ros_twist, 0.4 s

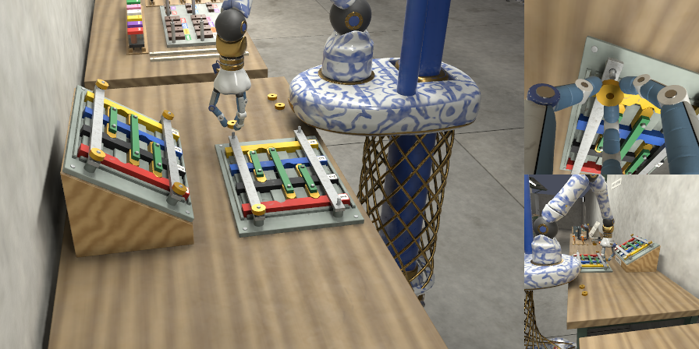R 409 171 88, 0 0 -100, -98 19 0, 22, tips 0 -20 146, 16 9 146, -17 10 146. Base. Camera 597 1616 784, -15 -85 -51, -98 18 0

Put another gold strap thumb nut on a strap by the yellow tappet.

twist: {linear: {x: -0.004, y: 0.006, z: -0.005}, angular: {x: -0.01, y: 0.00, z: 0.05}}
gripper: {position: 0.008}
thumb: {thumb_x: 0.000, thumb_y: -0.012, thumb_z: 0.007}
index: {index_x: 0.014, index_y: 0.010, index_z: 0.012}
middle: {middle_x: -0.011, middle_y: 0.008, middle_z: 0.010}
cmd_vel: {linear: {x: 0.000, y: 0.000}, angular: {z: 0.000}}
